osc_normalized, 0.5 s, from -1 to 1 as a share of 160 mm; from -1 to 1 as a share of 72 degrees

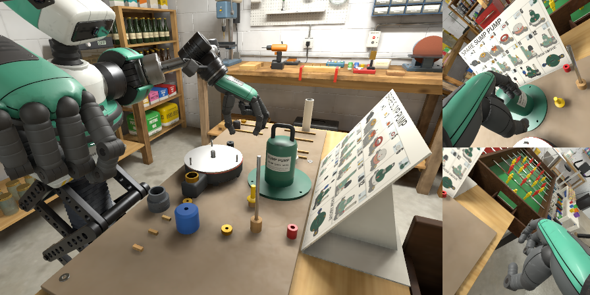R 538 -359 1125, 0 0 -100, 100 7 0, 25, tips 16 19 106, 16 74 108, 6 43 74, -10 40 66, -21 39 60. L 558 73 1020, 8 3 -100, -98 -20 -8, 46, tips 15 -17 124, 24 -76 125, 6 -79 125, -10 -40 66, -22 -39 60. Base. Camera 753 -484 1254, -38 82 -43, 91 41 -3

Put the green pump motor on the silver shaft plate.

[0.000, 0.000, 0.000, 0.000, 0.000, 0.000, 0.49, 0.000, 0.000, 0.000, 0.000, 0.000, 0.000, 0.000, 0.000, 0.000, 0.000, 0.000, 0.000, 0.000, 0.000, 0.000, 0.216, 0.152, 0.160, -0.020, 0.022, 0.505, 0.59, 0.003, -0.050, -0.012, -0.003, 0.042, -0.006, 0.000, 0.030, -0.006, 0.005, 0.000, -0.007, 0.002, 0.000, -0.007, 0.000, 0.000, 0.000]
